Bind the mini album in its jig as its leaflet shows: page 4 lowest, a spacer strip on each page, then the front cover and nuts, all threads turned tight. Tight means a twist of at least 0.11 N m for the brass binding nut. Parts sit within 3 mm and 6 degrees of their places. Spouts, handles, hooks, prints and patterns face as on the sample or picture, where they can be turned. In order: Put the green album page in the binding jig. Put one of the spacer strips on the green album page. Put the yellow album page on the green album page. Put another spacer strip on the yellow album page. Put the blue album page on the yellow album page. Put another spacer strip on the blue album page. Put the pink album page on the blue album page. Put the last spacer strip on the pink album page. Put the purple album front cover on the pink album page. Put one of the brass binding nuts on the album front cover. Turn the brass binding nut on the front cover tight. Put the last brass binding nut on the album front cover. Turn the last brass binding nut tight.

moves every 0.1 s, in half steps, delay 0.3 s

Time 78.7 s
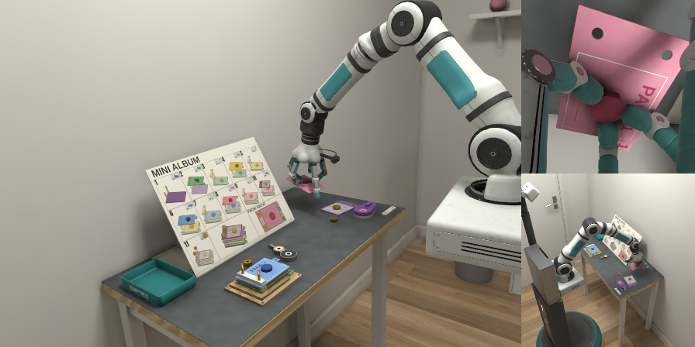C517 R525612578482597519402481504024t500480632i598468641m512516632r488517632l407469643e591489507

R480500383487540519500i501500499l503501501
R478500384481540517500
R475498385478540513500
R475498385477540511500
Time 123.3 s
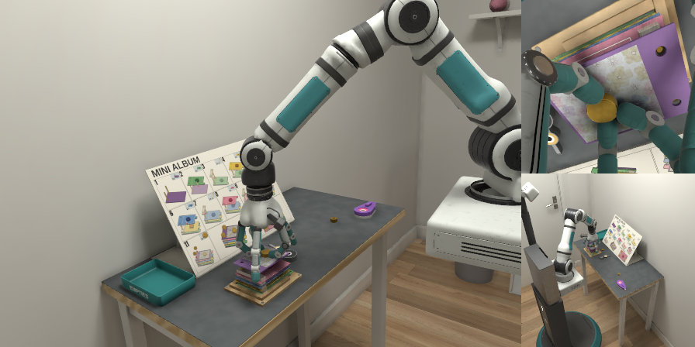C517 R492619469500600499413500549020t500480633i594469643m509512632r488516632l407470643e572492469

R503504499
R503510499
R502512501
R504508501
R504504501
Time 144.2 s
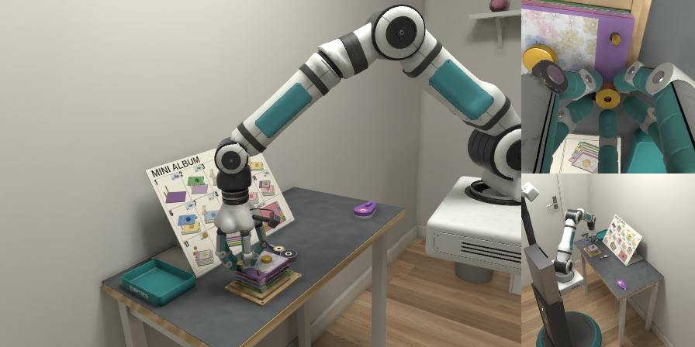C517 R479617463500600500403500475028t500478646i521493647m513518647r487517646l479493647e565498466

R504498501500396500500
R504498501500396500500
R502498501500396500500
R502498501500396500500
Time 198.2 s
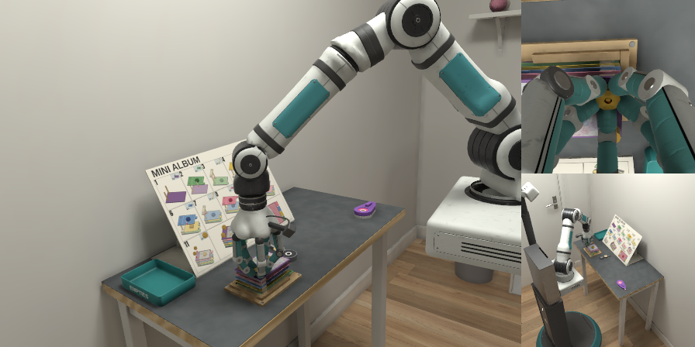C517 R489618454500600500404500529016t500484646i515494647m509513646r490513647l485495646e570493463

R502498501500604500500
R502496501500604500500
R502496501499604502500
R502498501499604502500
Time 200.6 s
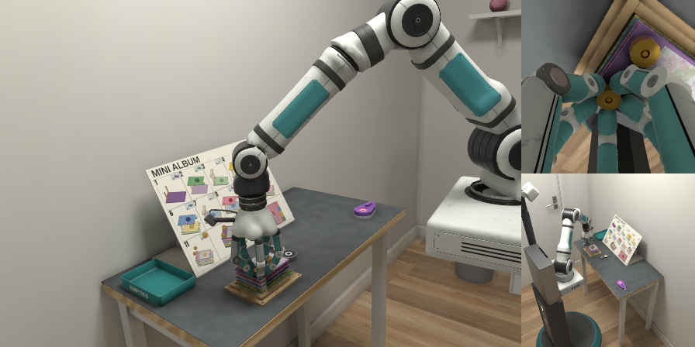C517 R489618454500600500582500558022t500481646i517493647m511516647r488515647l482494646e570493463

R502498501499396502500
R503496499500396500500
R504496499500396500500
R504498501500396500500l500499500
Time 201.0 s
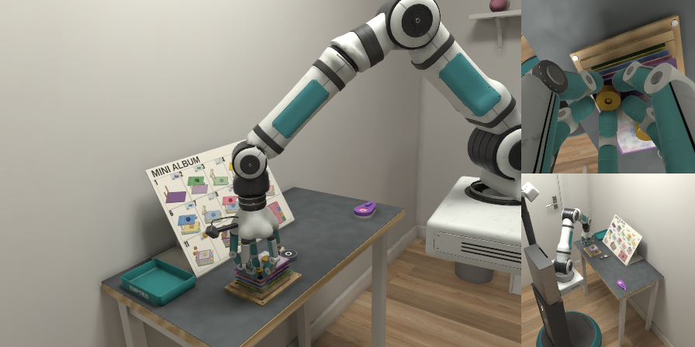C517 R488618454500600500521501598027t500479646i520493647m512517647r487517647l480494646e570493463

R502498501500396500500t500499500
R502498501500396500500
R502498501499396502500
R504498501499396502500
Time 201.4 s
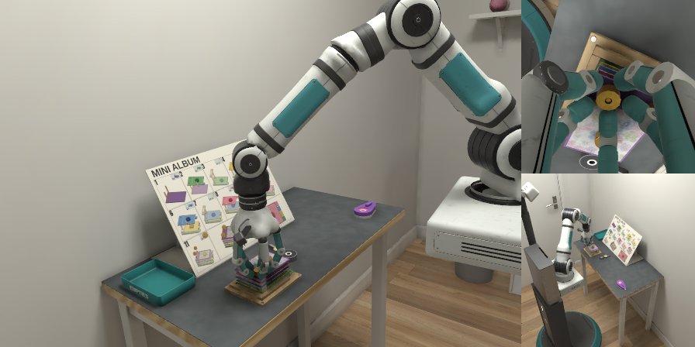C517 R489618454500600500446500584027t500479647i521493647m513517647r487518647l479493646e570493463

R504498501502396501500
R502498501502396501500
R503498499500396500500
R503498499500396500500
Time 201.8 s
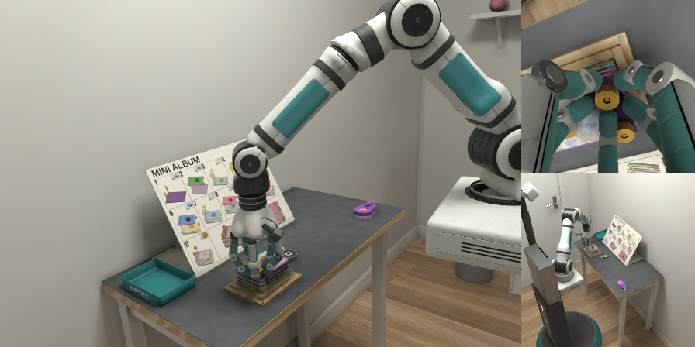C517 R489618454500600499403500523028t500478647i521493647m513517647r487518647l480493646e570493463

R502496501500396500500
R502496501500396500500
R504498501499396502500
R504498501499396502500
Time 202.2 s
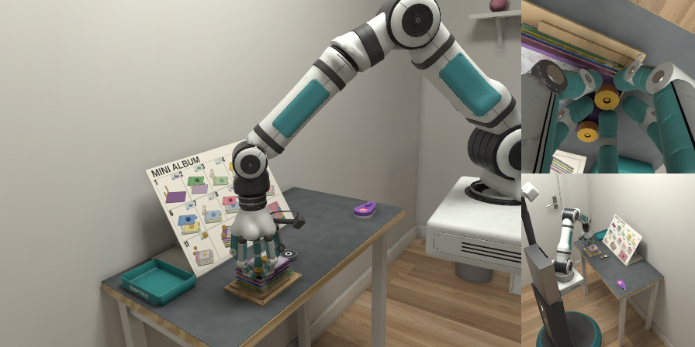C517 R489618454500600500415500448028t500478647i521493647m513517647r487518647l480493646e570493463

R502498501502396501500
R502498501502396501500
R502498501500396500500
R502498501500398500500
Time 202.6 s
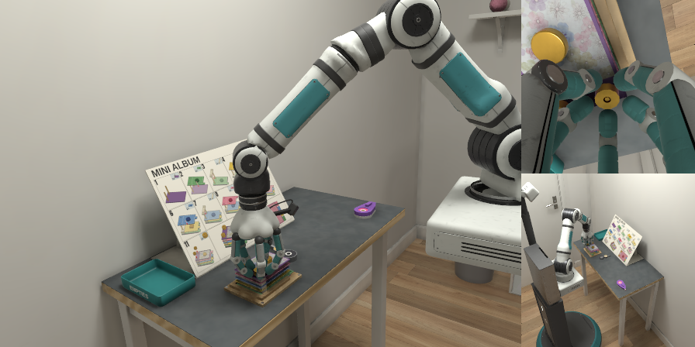C517 R489618454500600499476499403028t500478647i521493647m513517647r487518647l480493646e570493463

R502498501500398500500
R502498501499396502500
R504496501499396502500
R504496501500396500500
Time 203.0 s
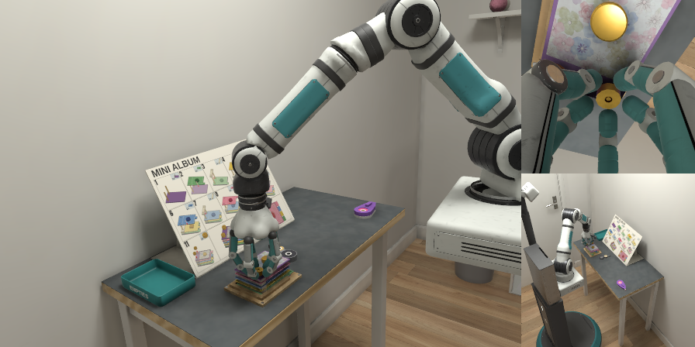C517 R489618454500600500550500413028t500478647i521493647m513517647r487518647l480493646e570494463

R502498501500408500500
R502500501500448500500
R502498501499484502500
hold
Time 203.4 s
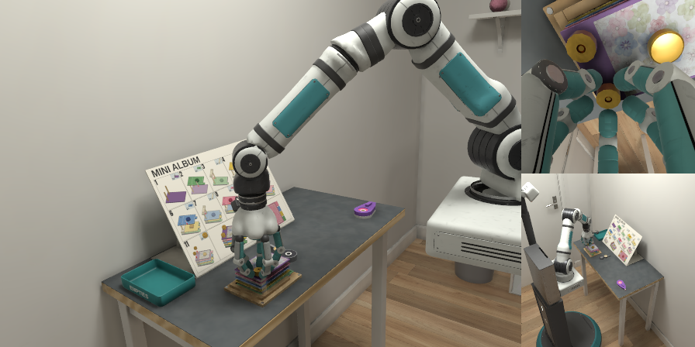C517 R489618455500600500596500473028t500478647i521493647m513517647r487518647l480493646e570493463

R503496499500500500500
hold
hold
Rt500502500i497501500m499498500r501498500l501501500
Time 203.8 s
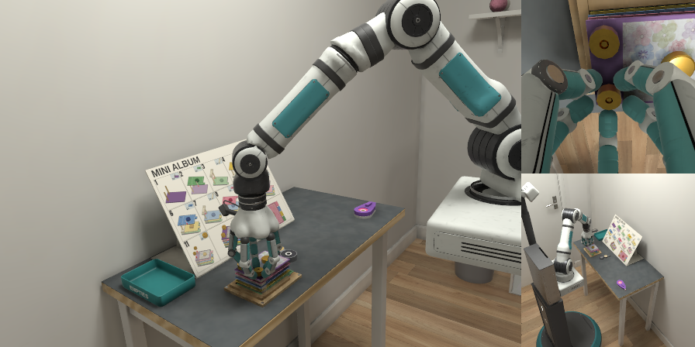C517 R489618455500600499599500487028t500478647i521493647m513517647r487518647l480493646e570493463

R504498501500504500500t500505500i495502500m497496500r503496500l504502500
R504498501500510500500t500505500i495502500
R502498501500518500500t500505500i494502499m497496500r503496500l504501500
R502498501500538500500i494502499r503496500l504501500
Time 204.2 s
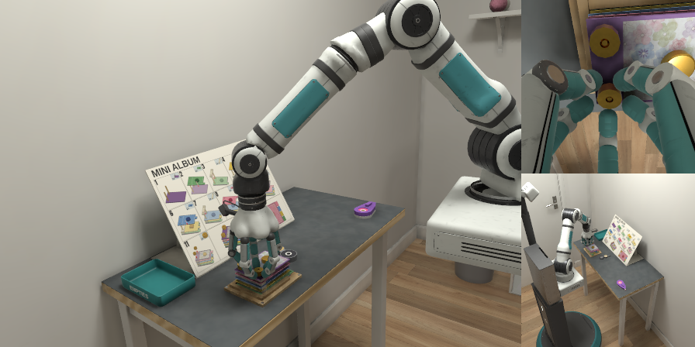C517 R489618454500600499599500486024t500480647i519493647m512516647r488516647l481494646e570493463

R502498501500558500500t500500499i499501499m500500499r500499499l504501500
R504498501500578500500t500499499m500500499r500499499l502501500
R504498501500594500500t500506497i493503496m496494496r504494496l505501497
R504498501500600500500t500510496i488505494m492489494r507489494l509503494
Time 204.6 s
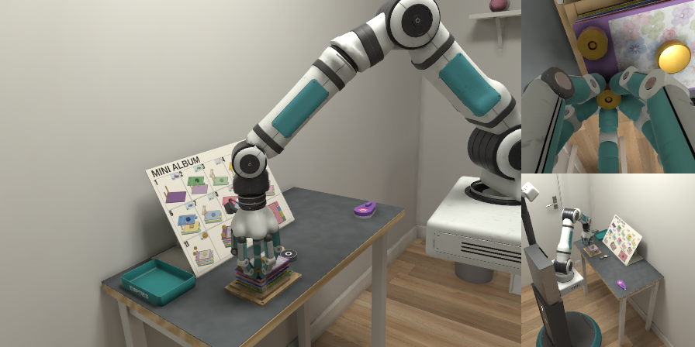C517 R489618455500600499592500460019t500482647i516494648m510514647r490514648l484495647e570493463

R503498499500602500500t500512495i484506491m490487492r510486491l514504491
R503498499500602500500
R503498499500602500500t500510495
R504498501500600500500r509487492l513503493
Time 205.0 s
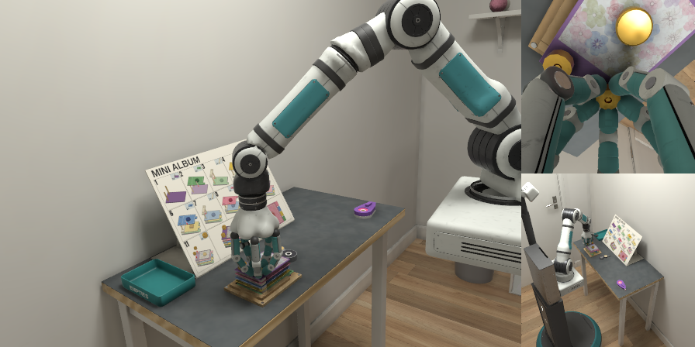C517 R489618455500600499542499409016t500484646i515494647m509513646r491513647l485496646e570493463

R504498501500600500500
R504498501500602500500
R503498499500602500500
R503498499500602500500
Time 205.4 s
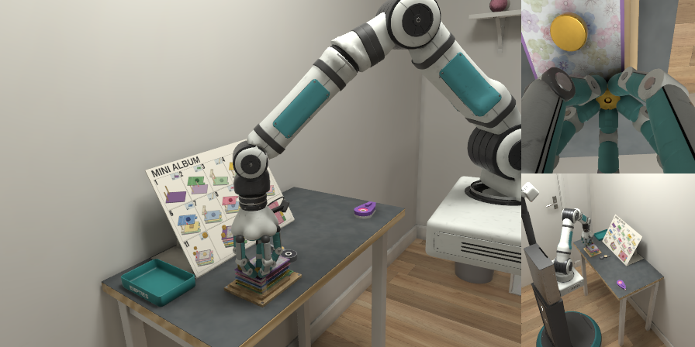C517 R489618455500600500469500405016t500484646i515494647m509513646r491514647l485496646e570493463

R503498499498600499500
R502498501498592499500i486507492l513502493
R504498501500584500500
R504498501500580500500
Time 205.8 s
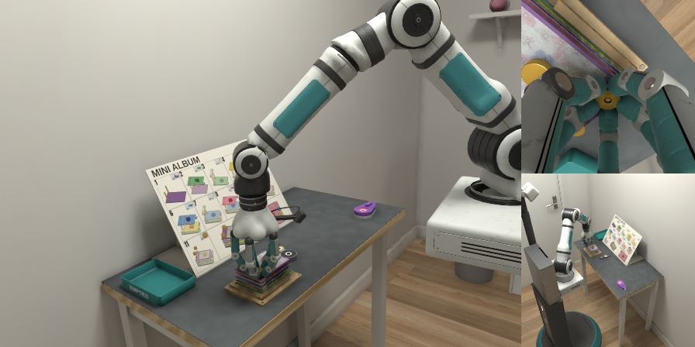C517 R489618454500600500412500452016t500484646i514494646m509513646r491513647l485496646e570493463

R503498499500578500500
R503498499500578500500
R503498499500578500500
R502498501500578500500
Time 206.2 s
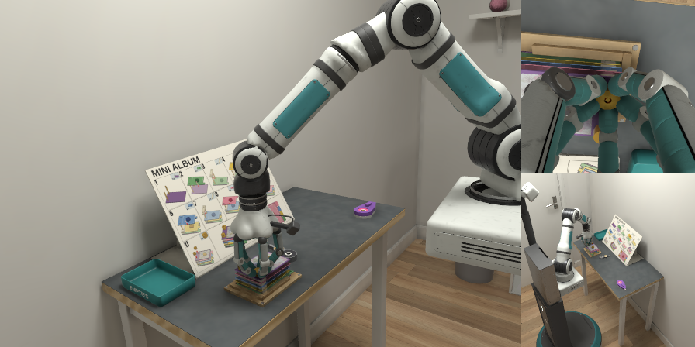C517 R489618454500600500401500511016t500484646i514494647m509513646r490513647l485496646e570493463

R502498501500578500500t500507496i491506495m494492495r506489494l509501496
R503498499499578502500
R503498499499578502500
R502498501498578499500t500508496i490507494m493491495r507488493l510501495
